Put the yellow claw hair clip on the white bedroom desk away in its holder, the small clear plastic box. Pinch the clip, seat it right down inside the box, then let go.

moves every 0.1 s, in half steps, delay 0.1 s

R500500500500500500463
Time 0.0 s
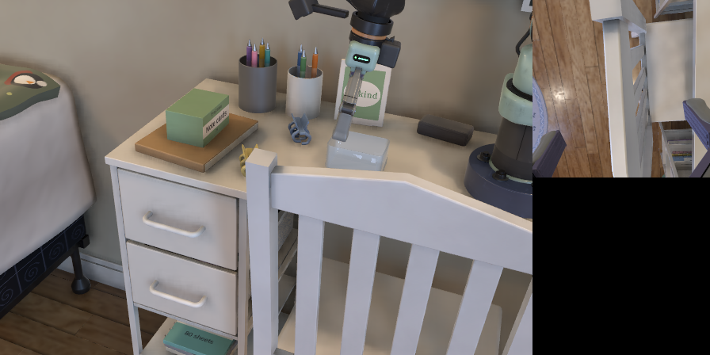C532 R524583406485599499522505597092e584503438

R494504513502506501500
R481510534503518499500
R466520563507534498500
R454528586509546497500
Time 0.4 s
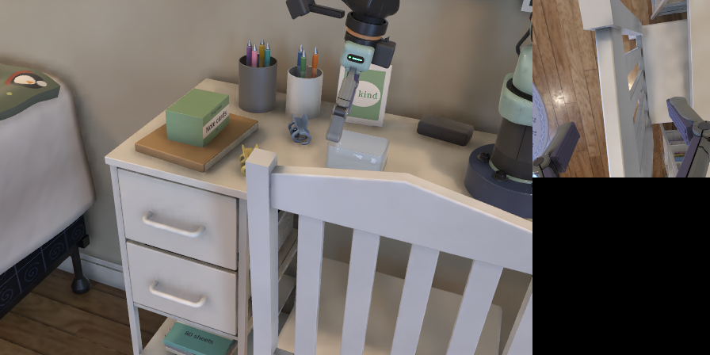C532 R521585411485599502531503595056e582504438

R447536603511554499500
R442540612513558500500
R441544615514560502500
R441546614513560504500
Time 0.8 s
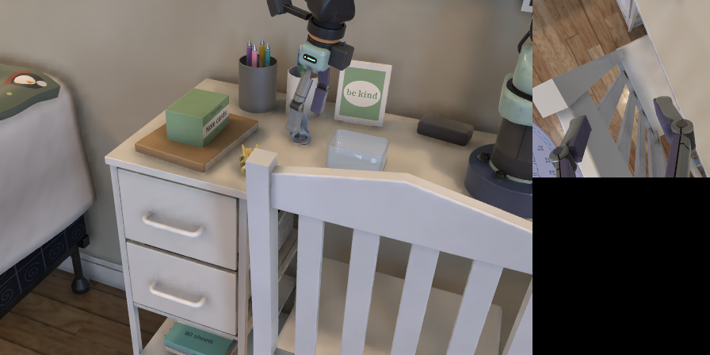C532 R512592429489598513560496580055e574508438

R441550614515560507500
R442554610514560509500
R445560608516560509500
R447566607515560511500
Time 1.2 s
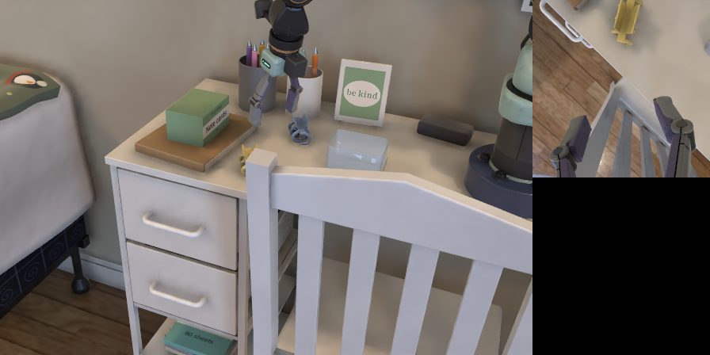C532 R502601449492596525585494552055e563515439

R455572597515556513500
R461576584515552513500
R472574562513544512500
R482566545511536512500
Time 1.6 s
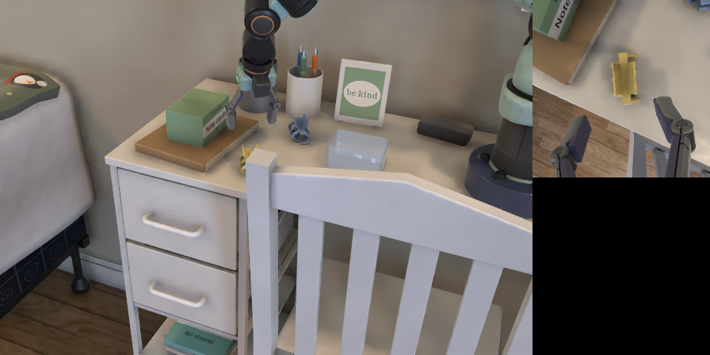C532 R495614464495593536597497522055e552527441

R490548524508524509500
R496526511
hold
hold
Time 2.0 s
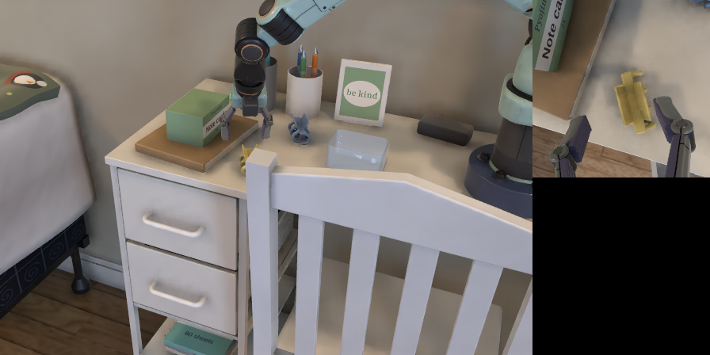C532 R493620467495592539599500512055e549532441

hold
R507512504498500499500
R513524511496500499500
R514534515494500498500
R510536516492500500500
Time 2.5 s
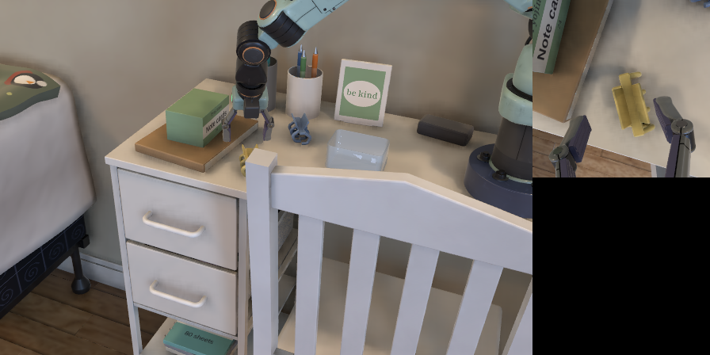C532 R495622468496592538599500512055e548532443

R504530514
R501524509494500500500
R500514506
hold
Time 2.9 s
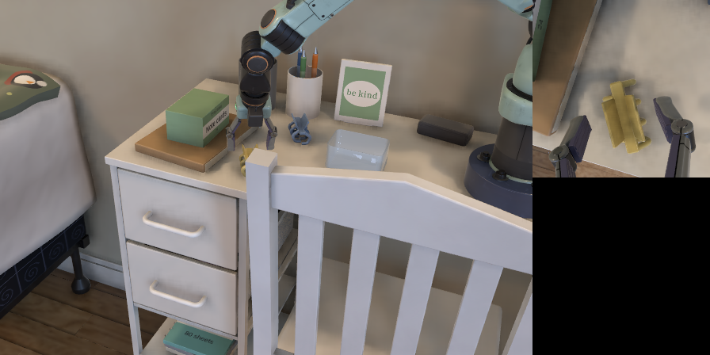C532 R496627470496594535599500512055e547534445

hold
hold
R500500500500500500460
R500500500500500500460
R500500500500500500460
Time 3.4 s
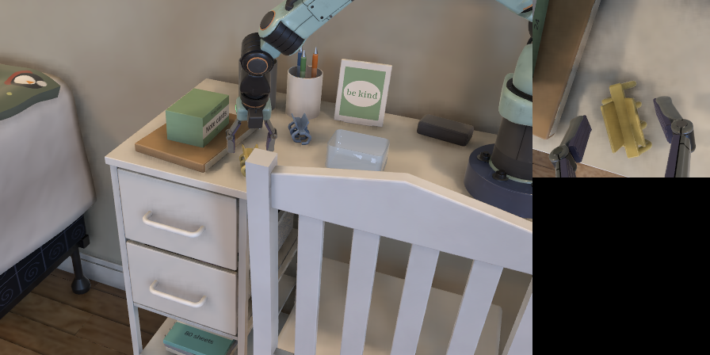C532 R496628471496594534599500512055e546534445

R500500500500500500460
R500500500500500500462
hold
R500498500
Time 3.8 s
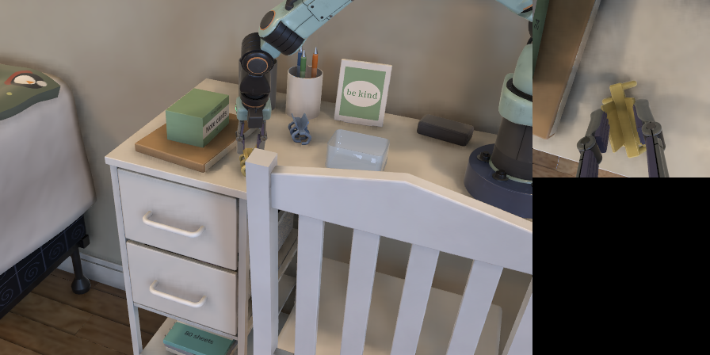C532 R496628471496594534599500512021e546534445

R504480501
R508458500500496500500
R526436504499482497500e537438508
R546424506495466496500
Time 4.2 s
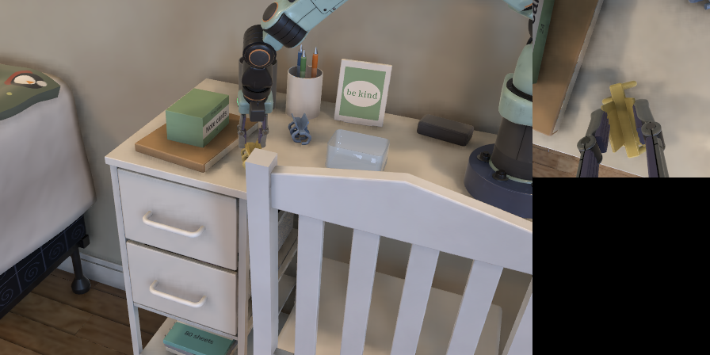C532 R497622471495594534599500515021e549529445

R570428510493448496500
R584442512493436496500
R593460512495430496500
R594476513496428499500
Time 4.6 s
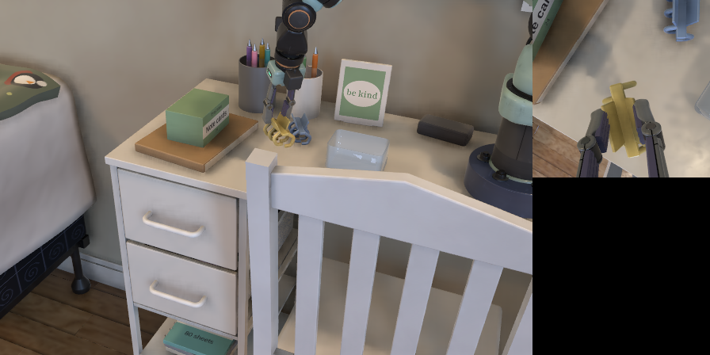C532 R510611473486595527588499548021e562514448

R594488513498426499500
R596496514499426502500
R596504514501432503500
R596510514501440503500
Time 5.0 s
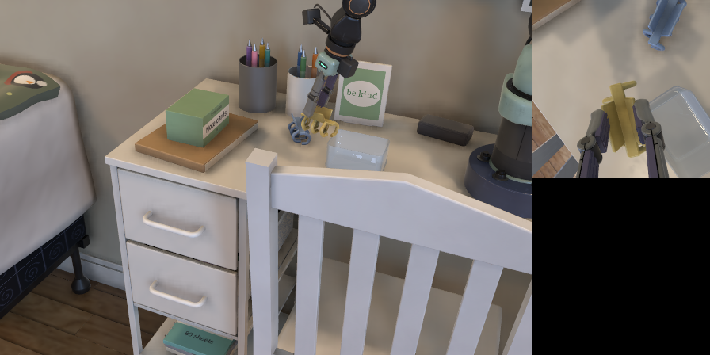C532 R527610475475595518560500580021e573505452

R585514510501452503500
R568514509501466503500
R541510504501480503500
hold
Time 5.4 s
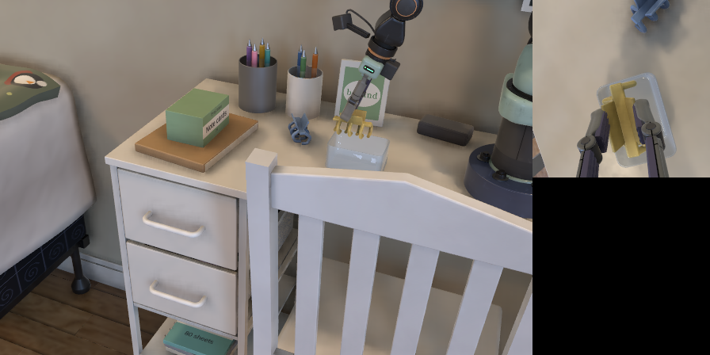C532 R539612476470595513540500592021e577502455

hold
R502500501
hold
R502502501
R499514502
R499528502
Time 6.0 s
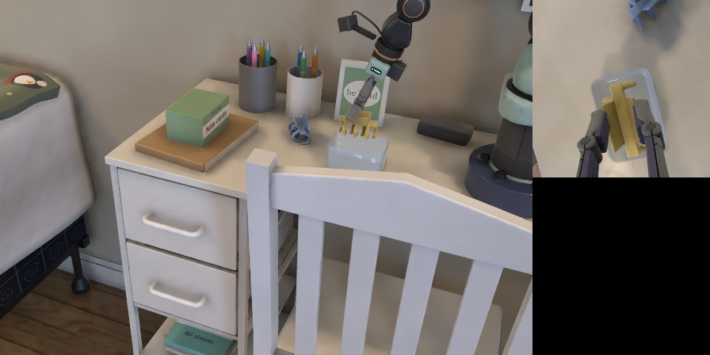C532 R540612477470595512538500592021e577503456

R499544502
R502552501
R502554501501500503500
R500548500
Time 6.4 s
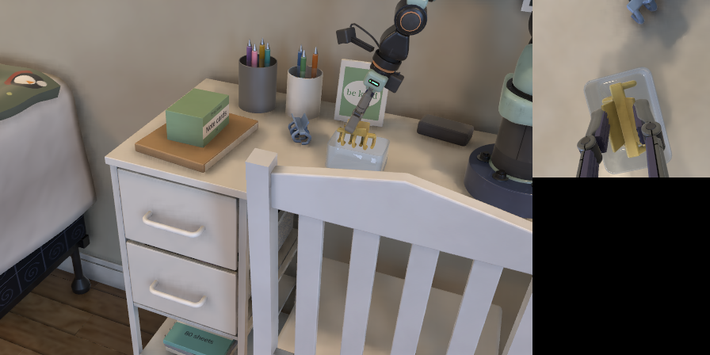C532 R540619477470595512538500592021e570507455

R500540500501500503500
R501530498501500503500
R500518500
hold
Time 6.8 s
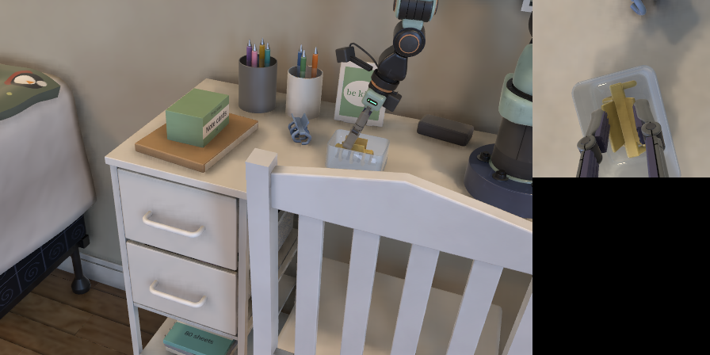C532 R540627477468594513538500592021e561514454

R500504500
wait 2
R500504500500500500515
R500504500500500500512
hold
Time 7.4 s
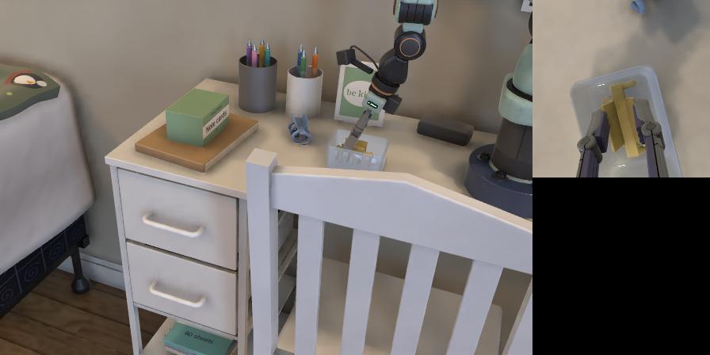C532 R541627477468594513538500592024e560514454

hold
hold
hold
R500492500
R500482500
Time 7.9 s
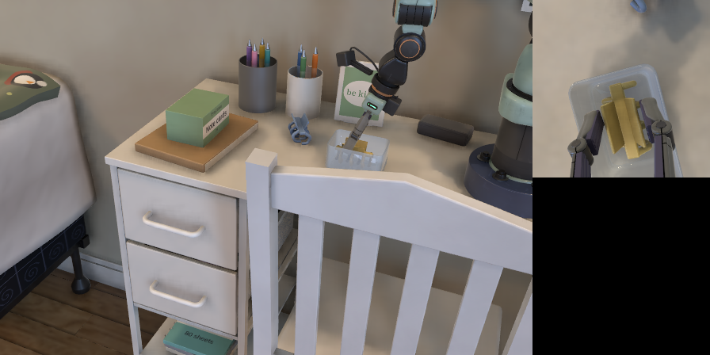C532 R540627477468594513538500592033e560514454

R500468500499498497500
R500456500499500496500
R500450500499500496500
R500452500499500497500
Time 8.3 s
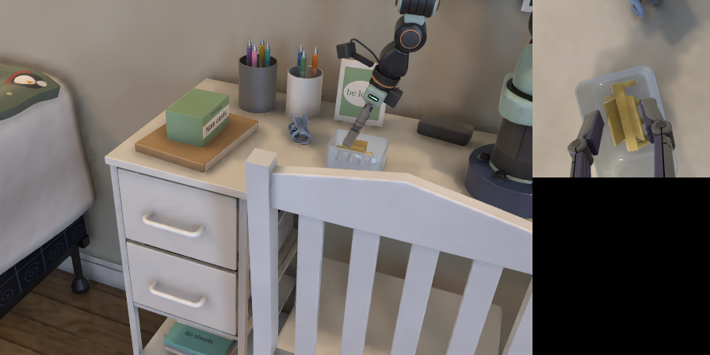C532 R540622477469594513538500593033e568508455

R500464500
R500480500
hold
hold
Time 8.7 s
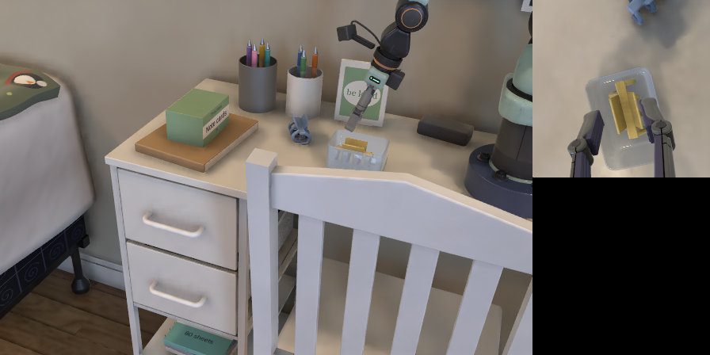C532 R540616477470595512538500593033e573505456

hold
R503480499501500498540
R505458497499500497540
R509434497499500497540
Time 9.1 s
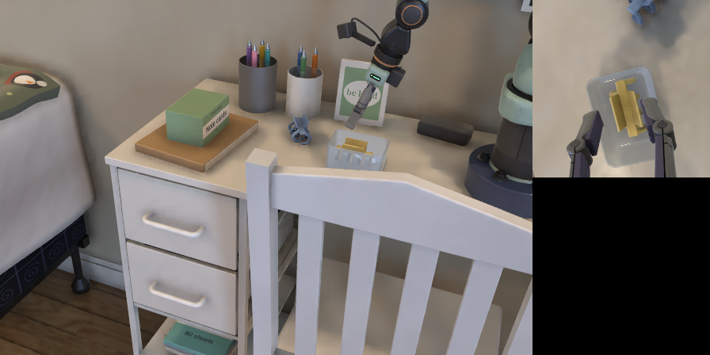C532 R541613477471595512538500593047e577503456

R512426495498500499540
R509434497500500500527
R507448498
R504470499
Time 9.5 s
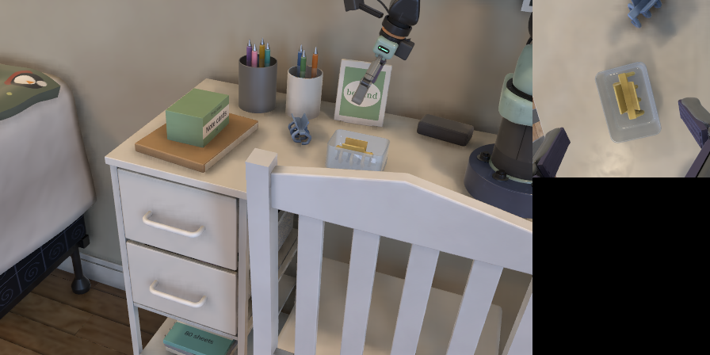C532 R542601476471595512538500593092e593497459

R503486499
hold
hold
hold
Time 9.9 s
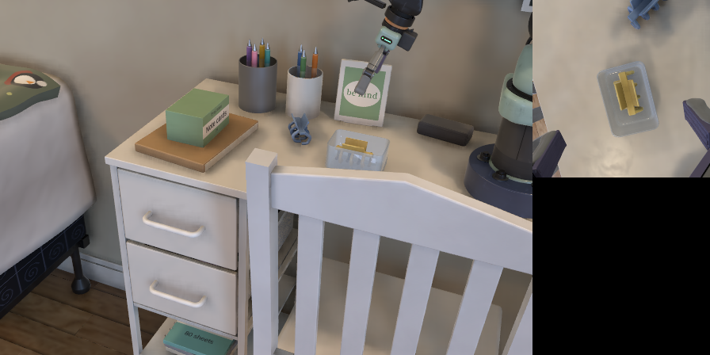C532 R543600476471595512538500593092e595496459

hold
hold
hold
hold
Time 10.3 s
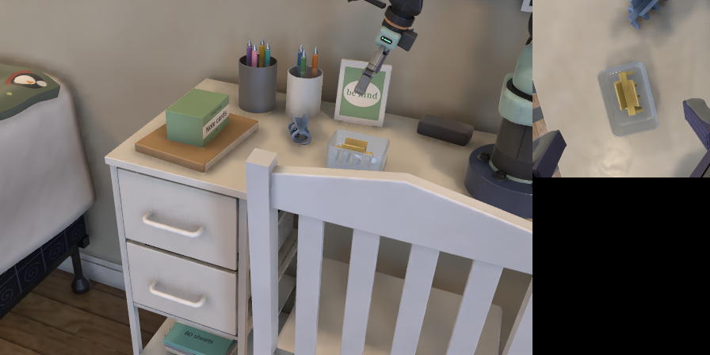C532 R543600476471595512538500593092e595496459

hold
hold
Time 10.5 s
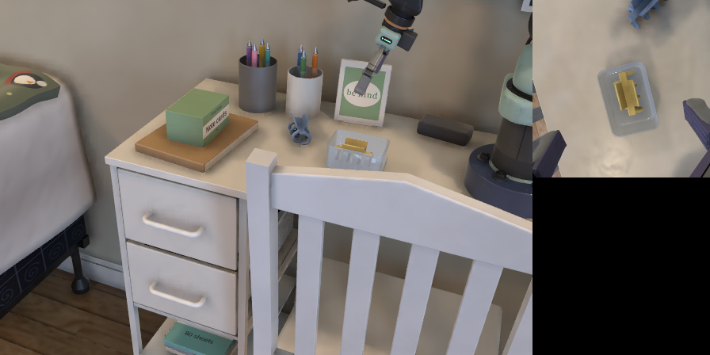C532 R543600476471595512538500593092e595496459

hold
hold
hold
hold
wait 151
done
